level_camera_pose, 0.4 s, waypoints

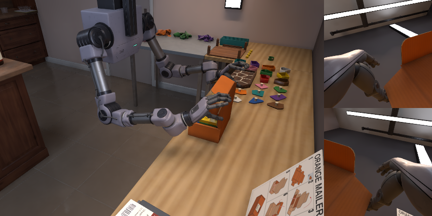R 250 499 833, 99 13 0, 13 -99 0, 89, tips 15 -5 124, 25 98 125, 5 99 126, -15 98 122, -39 97 106. L 411 499 1150, 58 13 -80, -8 99 10, 86, tips 15 4 125, 25 -96 127, 5 -98 125, -15 -99 121, -38 -95 107. Base. Camera 1551, 0 51 86, 100 0 0
R562625458599513500513401500089t500500500i500500500m500500500r500500500l500500500 L603625538558513420492599510086t500500500i500500500m500500500r500500500l500500500 B500500500

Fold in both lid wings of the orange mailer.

R556625464599514498514401500089t500499500i500501500r500499500 L594625539563509423495600507088t500501500i501496498m500499500l500497499
